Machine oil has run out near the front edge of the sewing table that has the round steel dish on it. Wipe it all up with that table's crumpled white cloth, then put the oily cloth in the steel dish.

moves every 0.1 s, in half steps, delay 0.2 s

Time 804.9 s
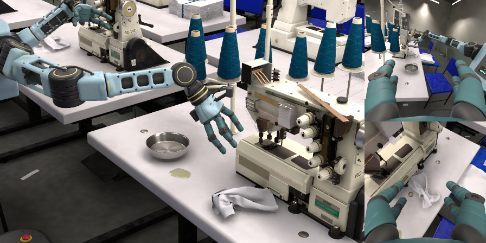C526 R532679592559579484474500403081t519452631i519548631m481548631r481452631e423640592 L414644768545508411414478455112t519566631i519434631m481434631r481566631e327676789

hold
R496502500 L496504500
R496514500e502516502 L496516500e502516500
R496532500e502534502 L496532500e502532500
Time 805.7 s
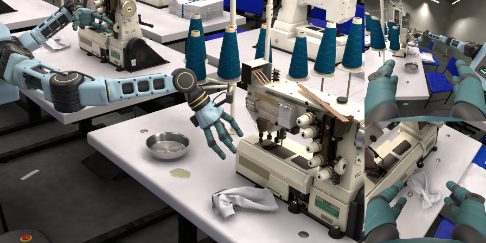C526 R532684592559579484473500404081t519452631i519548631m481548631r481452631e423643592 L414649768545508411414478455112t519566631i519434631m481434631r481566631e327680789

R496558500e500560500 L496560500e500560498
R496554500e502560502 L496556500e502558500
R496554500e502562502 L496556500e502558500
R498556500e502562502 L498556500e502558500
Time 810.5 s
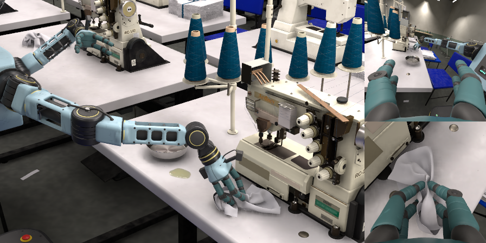C526 R537726592553584486474500403000t519494632i519510633m481510633r481492632e432673603 L414670767545508411414478455112t519566631i519434631m481434631r481566631e327702789

R496496500
hold
hold
hold
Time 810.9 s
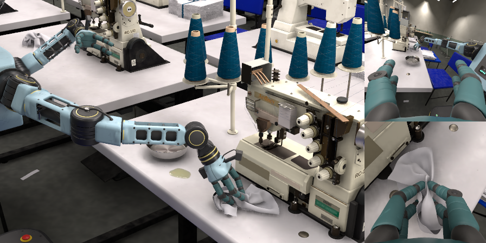C526 R537726592553584486474500403000t519494632i519510632m481509632r481492632e431673603 L414670767545508411414478455112t519566631i519434631m481434631r481566631e327702789

R490476504500500502500
R480454509502498504500
R463422522502498508500
R444404537503496512500
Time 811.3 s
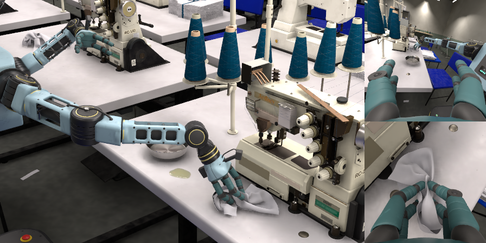C526 R536724593552584486474500403000t519494632i519510632m481509632r481492632e431672602 L414670767545508411414478455112t519566631i519434631m481434631r481566631e327702789

R425402556503494516500
R411414570503492520500
R400438583505492522500
R394462593505492524500
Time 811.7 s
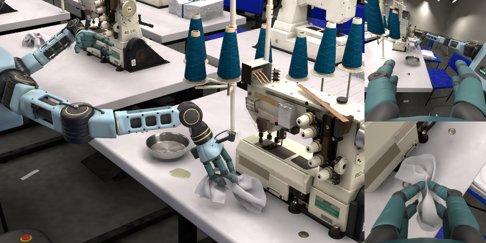C526 R529712598548587488476500403000t519494632i519510632m481509632r481492632e427668596 L414670767545508411414478455112t519566631i519434631m481434631r481566631e327702789

R393480599505492524500
R391490601505492524500
R391496603505492526500
R391506603505492526500
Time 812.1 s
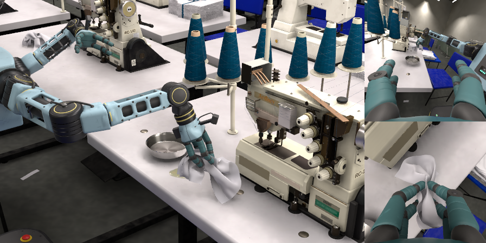C526 R511705615537592492481499402000t519494632i519510632m481509632r481492632e420664590 L414670767545508411414478455112t519566631i519434631m481434631r481566631e327702789

R396528597505492526500
R408556586505492526500
R429586565505492524500
R452604544505494522500
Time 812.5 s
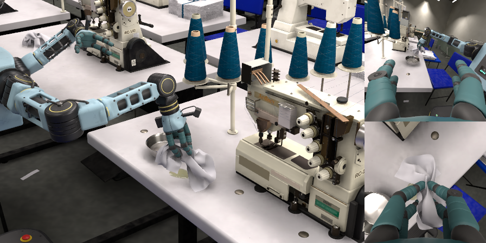C526 R497707628527596495484499401000t519494632i519510632m481509632r481492632e419663589 L414670768545508411414478455112t519566631i519434631m481434631r481566631e327702789

R473596525505496516500
R486574511
R492544504502498506500
hold
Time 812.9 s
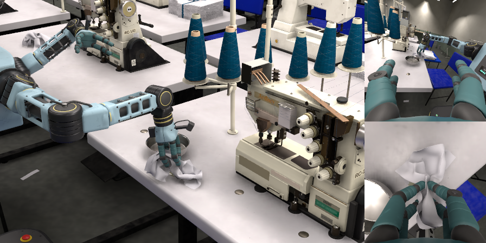C526 R490723636517599498488500401000t519494632i519510632m481509632r481492632e420665590 L414670767545508411414478455112t519566631i519434631m481434631r481566631e327702789

hold
hold
hold
hold
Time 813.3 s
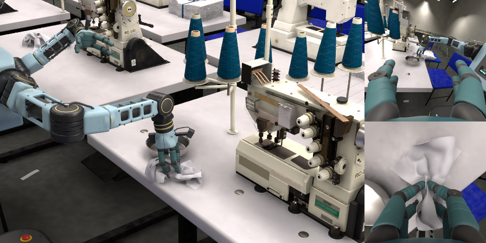C526 R490726636515599499488500401000t519494632i519510632m481509632r481492632e421665590 L414670767545508411414478455112t519566631i519434631m481434631r481566631e327702789

R496500498
R481508489506492500500
R467518484512484499500
R462520504518476499500
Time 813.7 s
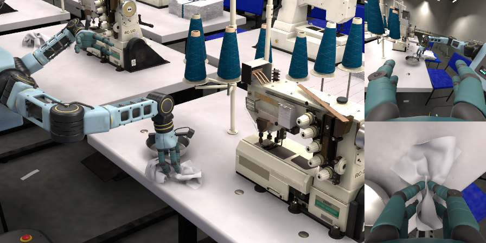C526 R489727635515599499489501401000t519494632i519510632m481509632r481492632e420665590 L414670768545508411414478455112t519566631i519434631m481434631r481566631e327702789

R470520533520474499500
R485518555522472499500
R503516558520474499500
R520512543516480499500
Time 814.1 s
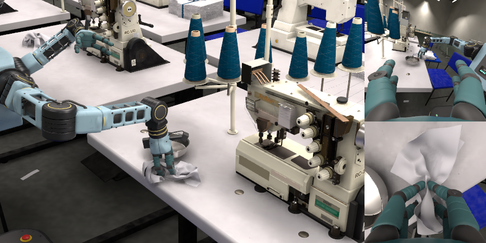C526 R485729638516598510502510401000t519494632i519510632m481509632r481492632e416662587 L413670767545508411414478455112t519566631i519434631m481434631r481566631e327702789

R535510526
R543510512m500464474
R544512498
R537514474
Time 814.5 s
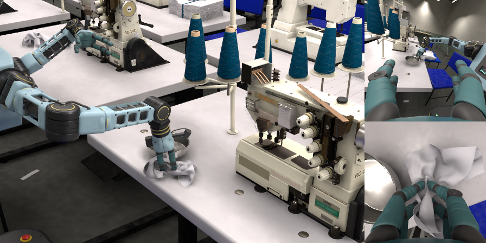C526 R488729643514597518510517402000t519494632i519510632m481509632r481491632e420665589 L413670768545507411414478455112t519566631i519434631m481434631r481566631e327702789

R526516447
R511518429
R494522424
R479524439m500465475
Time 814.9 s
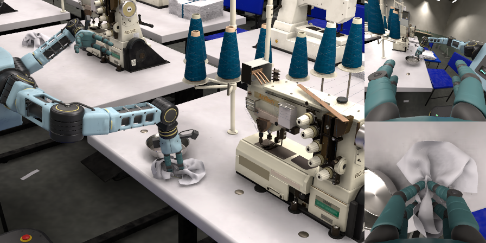C526 R493729639514597519510518402000t519494632i519510632m481508631r481491632e420665590 L413670768545507411414478455112t519566631i519434631m481434631r481566631e327702789

R468524463
R462522496
R461520524
R468518552
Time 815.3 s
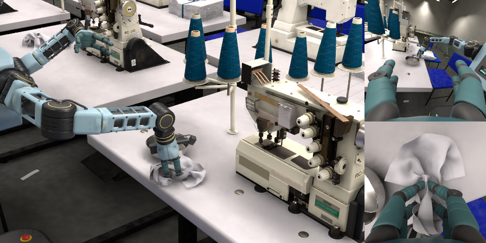C526 R490729632515597519510517402000t519494632i519510632m481507631r481490632e415661586 L413670768545507411414478455112t519566631i519434631m481434631r481566631e327702789

R479514569
R497510568
R515508555
R534506532502500500500 L502500500
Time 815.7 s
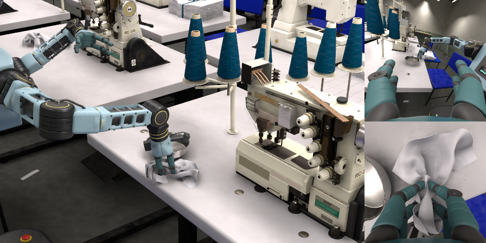C526 R486729640514597518510516402000t519494632i519510632m481508631r481491632e417662587 L413670767545507411414478455112t519566631i519434631m481434631r481566631e328702789

R543508512
R544510494
R537512478
R526514457 L498498498
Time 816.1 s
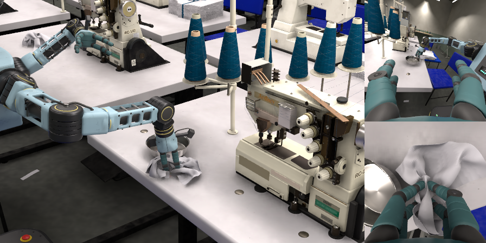C526 R491729644514597519510517402000t519494632i519510632m481508631r481491632e421666590 L413670768545508411414478454112t519566631i519434631m481434631r481566631e327702789

R515518435
R499520428
R483524435
R470524457 L502500496
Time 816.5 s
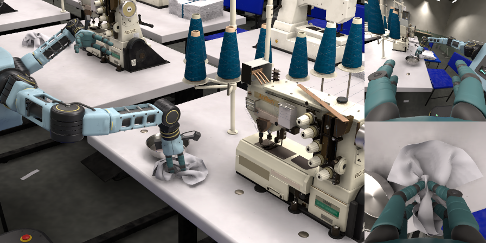C526 R494729637514597519510518402000t519494632i519510632m481507631r481490632e420665590 L413670768545507411414478455112t519566631i519434631m481434631r481566631e327702789

R463524484
R461522516
R464520544
R475516565
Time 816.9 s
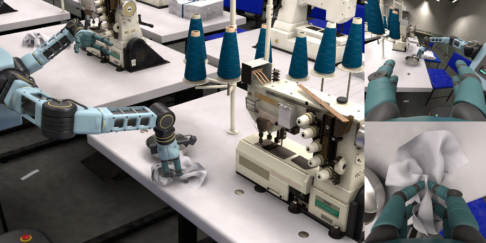C526 R490729633515597519510517402000t519494632i519510632m481508631r481490632e416661586 L413670768545507411414478455112t519566631i519434631m481434631r481566631e327702789

R491512572 L502500500
R513508559
R530508535 L502500500
R541508516
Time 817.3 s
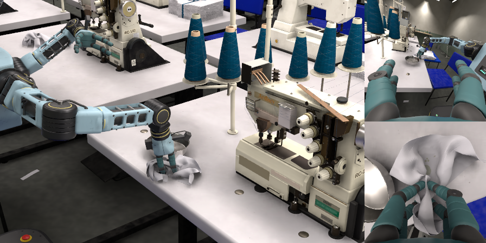C526 R487729641514597518510517402000t519494632i519510632m481508631r481491632e418663588 L413670768545507411414478455112t519566631i519434631m481434631r481566631e328702789

R544510502
R539512484
R530514465 L500500498
R517518443
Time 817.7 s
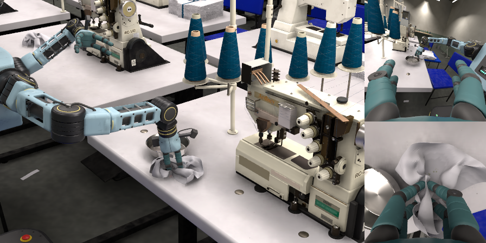C526 R493729643514597519510517402000t519494632i519510632m481508631r481491632e422667591 L413670768545507411414478454112t519566631i519434631m481434631r481566631e327702789

R509520428
R524524417
R548526414
R568528417
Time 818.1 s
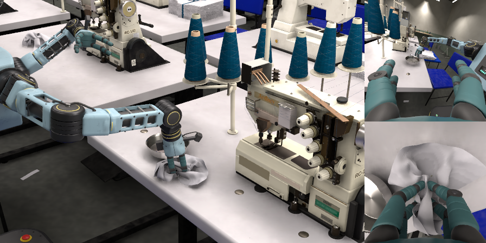C526 R495729636514597519510518402000t519494632i519510632m481507631r481490632e421666591 L413670768545507411414478455112t519566631i519434631m481434631r481566631e327702789

R571530427
R554530447
hold
R517528481m500467477
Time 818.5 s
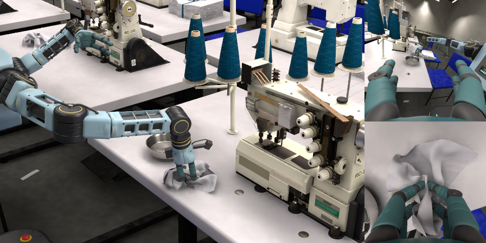C526 R504730624513597520510518402000t519494632i519510632m481506630r481489632e424669594 L413670768545507411414478455112t519566631i519434631m481434631r481566631e327702789

hold
hold
hold
hold
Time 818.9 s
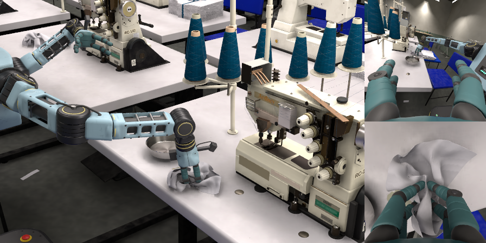C526 R506730623514597519510518402000t519494632i519510632m481506630r481489632e425669594 L413670768545507411414478455112t519566631i519434631m481434631r481566631e328702789

R502526498498500500500
R486526511500498506500
R467524528503498512500
R448522542505496520500
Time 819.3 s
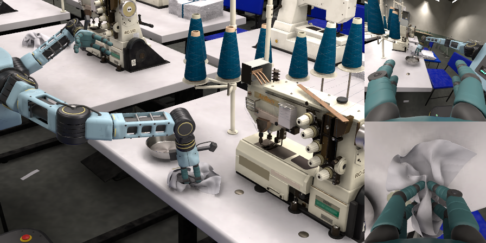C526 R506730623513597519510518402000t519494632i519510632m481506630r481489632e425669594 L413670768545507411414478455112t519566631i519434631m481434631r481566631e328702789

R438518555505496520500
R443514567505498516500
R455510574 L502500500
R472510583
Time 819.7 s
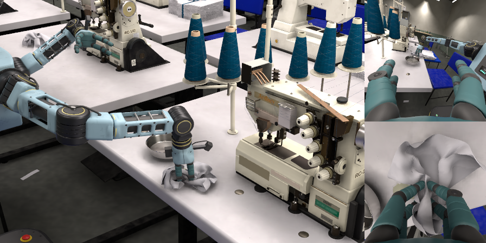C526 R498730629504598521510521403000t519494632i519510632m481507630r481489632e424668593 L413670768545507411414478455112t519566631i519434631m481434631r481566631e328702789

R490510585
R515510569 L500500500
R532512547
R539516526
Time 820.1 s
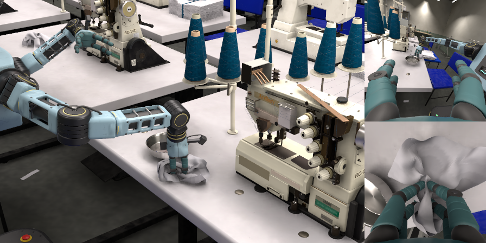C526 R496730641503598522509521403000t519494632i519510632m481507630r481490632e426670595 L413670768545508411414478455112t519566631i519434631m481434631r481566631e328702789

R536518506
R533518474 L500500498
R525520443
R514520419
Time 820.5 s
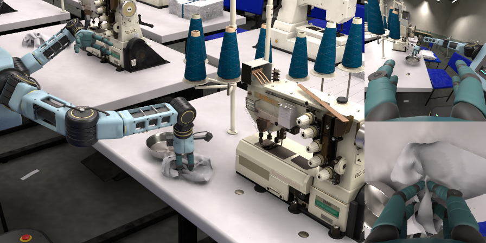C526 R500730644503597522509522403000t519494632i519510632m481507630r481490632e429673600 L413670768545507411414478454112t519566631i519434631m481434631r481566631e327702789

R498520414498500502500
R479520431
R466518458
R460518500
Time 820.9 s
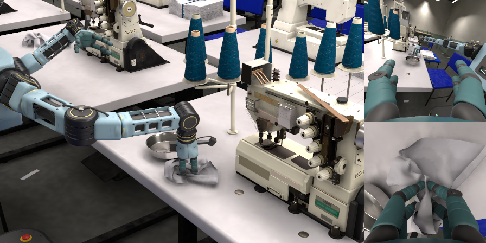C526 R502730633503597523510522403000t519494632i519509632m481507630r481490632e428672598 L413670768545507411414478455112t519566631i519434631m481434631r481566631e327702789

R462516536
R473516569
R490514585
R514514575 L502502502
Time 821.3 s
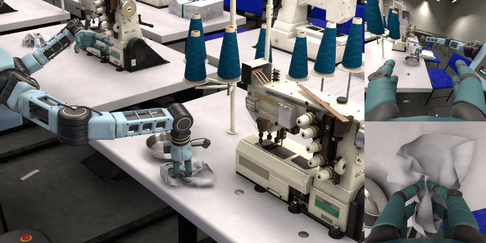C526 R497730634503598521509521403000t519494632i519510632m481507630r481490632e425669594 L413670767545508411414478455112t519566631i519434631m481434631r481566631e328702789

R533514555 L502502504
R540516532
R539518510
R533518474
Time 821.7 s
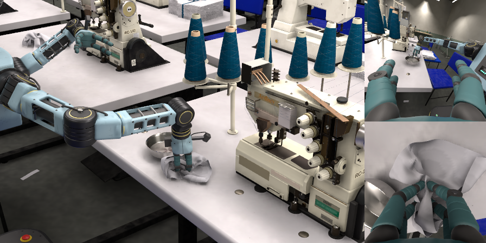C526 R500730644502598521510521403000t519494632i519510632m481507631r481490632e430674600 L413670768545507411414478454112t519566631i519434631m481434631r481566631e327702789

R527520441
R514520417
R498520412 L502498494
R481520429
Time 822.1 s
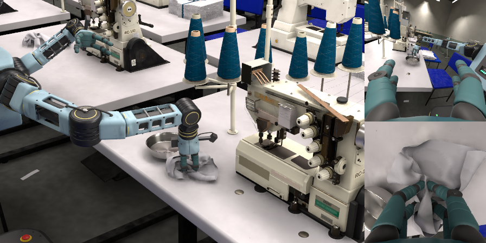C526 R504730640502597522510522403000t519494632i519509632m481507630r481490632e431674602 L413670769545507411414478454112t519566631i519434631m481434631r481566631e327702789

R468520455 L502498494
R462518496
R462516534
R471516567
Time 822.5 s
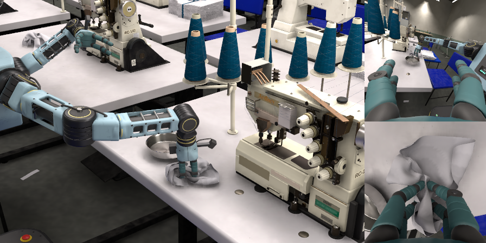C526 R501730632503597522510522403000t519494632i519510632m481507630r481490632e427671596 L413670768545507411414478455112t519566631i519434631m481434631r481566631e327702789

R486514585
R512514580 L500502502
R531514561
R540516536
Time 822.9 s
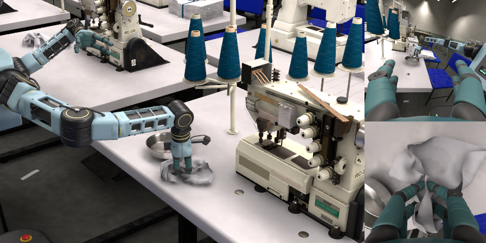C526 R498730641503598521509521403000t519494632i519510632m481507630r481490632e428672598 L413670767545508411414478455112t519566631i519434631m481434631r481566631e328702789

R539518510
R533518472
R527520441
R516520417
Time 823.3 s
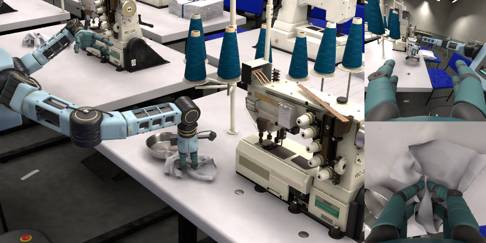C526 R504730645502598522510522403000t519494632i519510632m481507630r481490632e432676604 L413670768545507411414478454112t519566631i519434631m481434631r481566631e327702789

R508520406 L502498494
R513520399 L502498494
R525520397 L502498494
R534520404
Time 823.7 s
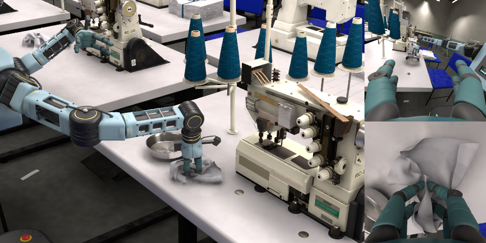C526 R506730633503597523510522403000t519494632i519510632m481507630r481490632e431674602 L413670768545507411414478455112t519566631i519434631m481434631r481566631e327702789

R532522420
R524522449
hold
R507522484
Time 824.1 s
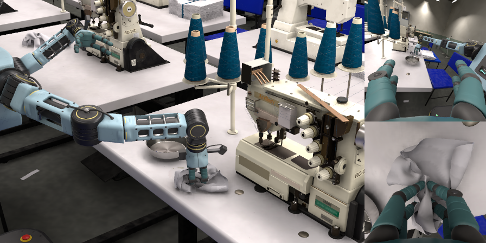C526 R510730621502597523510523403000t519494632i519509632m481507630r481490632e433675606 L413670768545507411414478455112t519566631i519434631m481434631r481566631e327702789

R504522490
hold
hold
R500522500500502502500
